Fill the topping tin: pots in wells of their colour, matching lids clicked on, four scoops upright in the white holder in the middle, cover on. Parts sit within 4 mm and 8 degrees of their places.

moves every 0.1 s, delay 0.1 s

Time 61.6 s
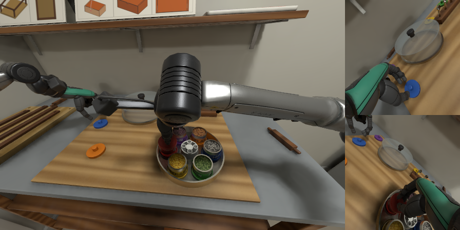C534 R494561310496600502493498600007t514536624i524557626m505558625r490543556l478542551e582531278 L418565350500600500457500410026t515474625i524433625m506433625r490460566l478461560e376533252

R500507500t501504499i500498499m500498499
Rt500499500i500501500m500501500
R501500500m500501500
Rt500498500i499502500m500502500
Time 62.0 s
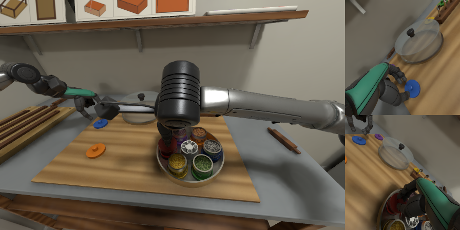C534 R494563311496600502493498600009t514534624i524558626m505559625r490543556l478542551e582532278 L418565350500600500457500410026t515474625i524433625m506433625r490460566l478461560e376533252

R500497500t500498500i499502500m500503500
R500491500t500495500i500507500m500506500r500499501l500499501
R503485503t501498500i500504500m500503500r500499502
R510484513t501495500i500507500m500506500r500498506l501498505
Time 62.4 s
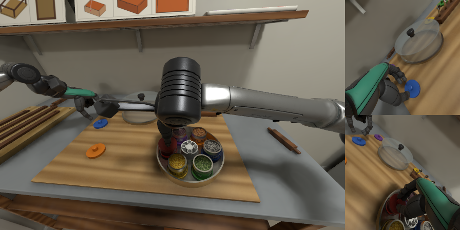C534 R494561311496600502493498600015t514532624i523561626m505562625r490543556l478541551e582531278 L418565350500600500457500410026t515474625i524433625m506433625r490460566l478461560e376533252

R518485524500500499500m501503500r500500505l500499504
R525487535i500503499r500499503l501499503
R530488542r500500502l500500502
R533490545500500499500r500500502
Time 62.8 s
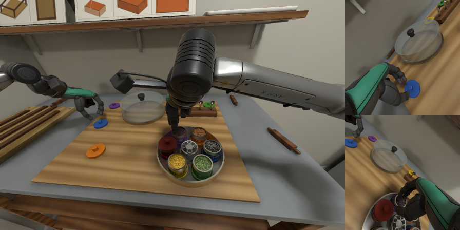C534 R503554322497600501493499600025t515527624i523567625m506567625r490541561l478539556e587529275 L418565350500600500457500410026t515474625i524433625m506433625r490460566l478461560e376533252

R534492546r500500502l500500502
R534494546500500499500r500500502
R534496546r500500502l501500502
R533498546r500500502
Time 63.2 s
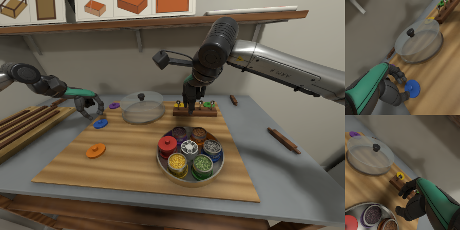C534 R517551341498600500492500600026t515527624i523567625m506567625r490541564l478539558e590529274 L418565350500600500457500410026t515474625i524433625m506433625r490460566l478461560e376533252

R533500546501501499500
R533502546r500499501l500500501
R533504546500500499500
R533508545500500499500
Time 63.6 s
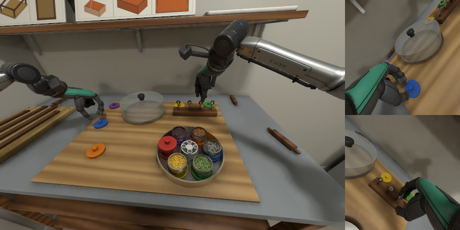C534 R531551360499600500493500600026t515527624i523567625m506567625r490541566l478539559e587529275 L418565350500600500457500410026t515474625i524433625m506433625r490460566l478461560e376533252

R532513544
R529520540501500499500
R524526534
R516527523501500499500
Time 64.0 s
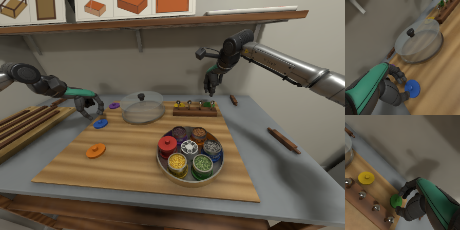C534 R542556376499600499492501600026t515527624i523567625m506567625r490540566l478539560e581529278 L418565350500600500457500410026t515474625i524433625m506433625r490460566l478461560e376533252

R508523512
R502514504
hold
hold
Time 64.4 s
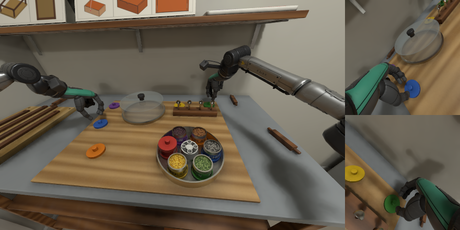C534 R547565382500600500492500600026t515527624i523567625m506567625r490540566l478539560e577533280 L418565350500600500457500410026t515474625i524433625m506433625r490460566l478461560e376533252

hold
R498507500t500503500i500499500m500498500
R496513500500501499500t500505500i500496500m500495500
R496516500t500505500
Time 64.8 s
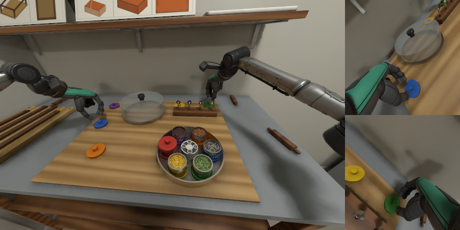C534 R547567382500600500493500600024t515528624i523567625m506566625r490540566l478539560e577534280 L418565350500600500457500410026t515474625i524433625m506433625r490460566l478461560e376533252

R497514500t500505500i500496500m500495500
R499511500t500505500i500496500m500495500
R500507500t500505500i500496500m500495500
R500504500t500505500i500496500m500495500
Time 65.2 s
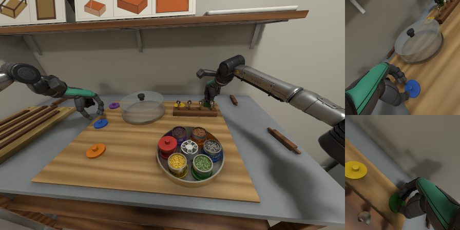C534 R546572383501600500493500600013t515533625i523562625m506560625r490540566l478539560e577536280 L418565350500600500457500410026t515474625i524433625m506433625r490460566l478461560e376533252

Rt500500499i500496500m500501500
Rt500502499i500501500m500498499
Rt501508498i500498499m500496498r500500499l501500499
Rt502514496i499496498m499493497r500500497l501500497
Rt502517495i499494498m499492497
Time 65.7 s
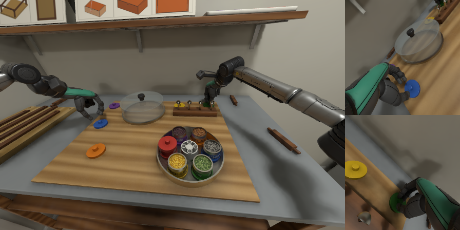C534 R546573383501600500493500600010t515534624i524560625m507559625r490540566l478539559e577536280 L418565350500600500457500410026t515474625i524433625m506433625r490460566l478461560e376533252

R500499500t502515495i499494498r500500497l501500497
R500491499t501514495r500500497l501500498
R500479498t501511496i499495498m500493497l500500498
R498465493r500500497l500500498 L500499499
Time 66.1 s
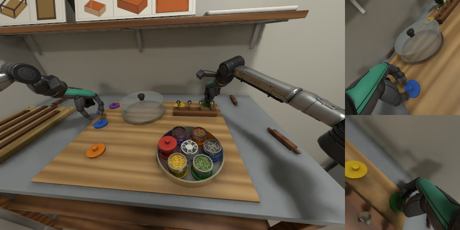C534 R545571382501600500493500600007t515537624i524559625m506558625r490540561l479539555e577534280 L418565350500600500457500410026t515474625i524433625m506433625r490460566l478461560e376533251

R496457485l500500498
R492459474m500494497r500501497l500501498
R489464464
R487473457t500514495i499494498m500493497r500501498l500501498
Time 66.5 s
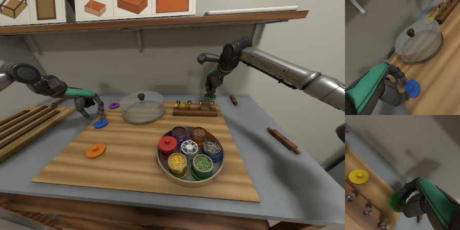C534 R544556377501600500493500600007t515536624i524559625m506558625r490540559l479540553e581529278 L418565350500600500457500410026t515474625i524433625m506433625r490460566l478461560e376533252

R485481452499500501500r500501498
R484488449l500501499
R484493448r500501499l500501499
R484498448
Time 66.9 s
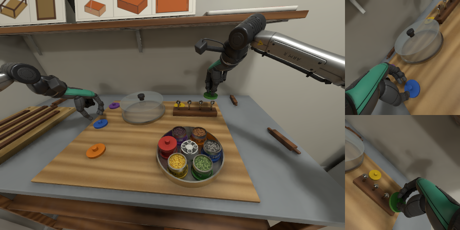C534 R537548355500600501494499600007t515537624i524559625m507558625r490541556l478541551e595527270 L418565350500600500457500410026t515474625i524433625m506433625r490460566l478461560e376533252

R483502447
R483504447499499501500t500513496r499501500
R484506448
R484508448
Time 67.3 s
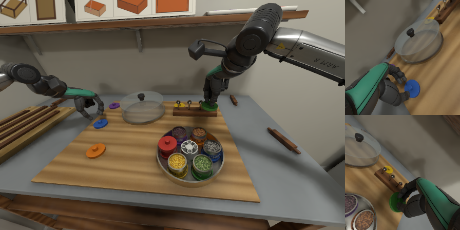C534 R531548336500600501493499600007t515537624i524559625m507558625r490542556l478542551e600528266 L418565350500600500457500410026t515474625i524433625m506433625r490460566l478461560e376533252

R484510448
R483511448
R484512449
R484513451
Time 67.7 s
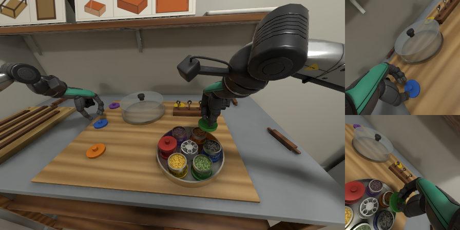C534 R524553312500600501493499600007t515537624i524559625m507558625r490543556l478542551e604529263 L418565350500600500457500410026t515474625i524433625m506433625r490460566l478461560e376533252

R486513455
R489511465
R492508475
R495504486
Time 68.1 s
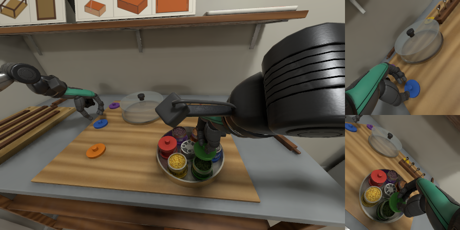C534 R519557297500600501493499600007t515537624i524559625m507558625r490543556l478542551e604529264 L418565350500600500457500410026t515474625i524433625m506433625r490460566l478461560e376533252

hold
hold
hold
R500505500500500499500
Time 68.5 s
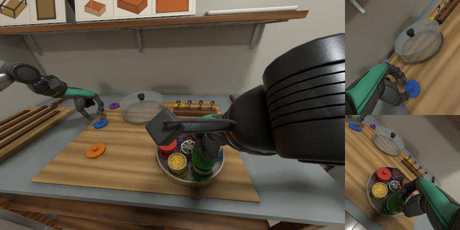C534 R518558294500600500493500600007t515537624i524559625m507558625r490543556l478542551e603529264 L418565350500600500457500410026t515474625i524433625m506433625r490460566l478461560e376533252

R500511499500500498500
R499512499500500497500
R499510499
R500508500501500499500
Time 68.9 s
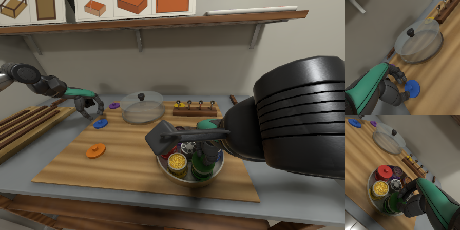C534 R518562293503600500493500600007t515537624i524559625m507558625r490543556l478542551e602530265 L418565350500600500457500410026t515474625i524433625m506433625r490460566l478461560e376533252

R500508500
R500510500
R500513500
R501515500t501514495
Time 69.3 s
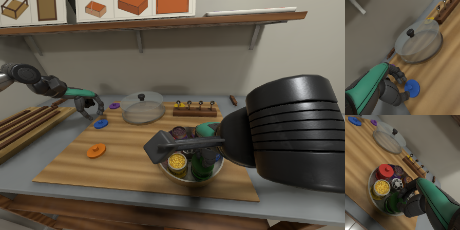C534 R518564294503600502493499600007t515537624i524559625m507558625r490543556l478542551e602531266 L418565351500600500457500410026t515474625i524433625m506433625r490460566l478461560e376533252

R501516500
R500517501
R500516501
R501511501
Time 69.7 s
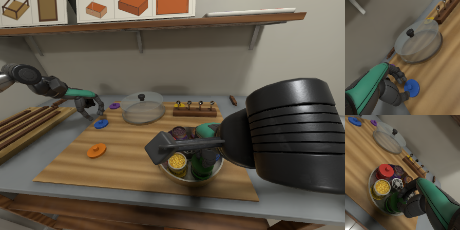C534 R518564294503600501493499600007t515537624i524559625m506559625r490543556l478542551e602532266 L418565351500600500457500410026t515474625i524433625m506433625r490460566l478461560e376533253

R501505501
R500499501
R500494500
R500493500
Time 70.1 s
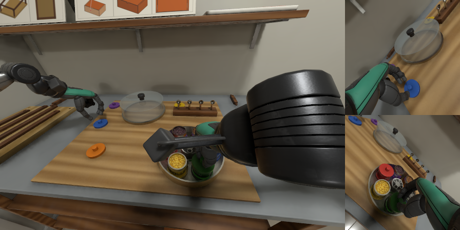C535 R518562293504600500493500600007t515537624i524559625m507558625r490543556l478542551e602530265 L418565350500600500457500410026t515474625i524433625m506433625r490460566l478461560e376533251

hold
R500498499
hold
hold
